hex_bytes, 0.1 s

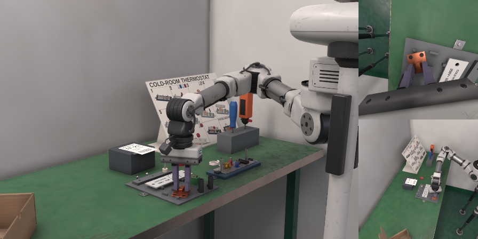R 5 453 1166, 1 100 -1, -95 1 31, 22. Base. Camera 1284, 0 21 98, 100 1 0

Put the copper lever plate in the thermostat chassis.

800800800800800800EB2800800800
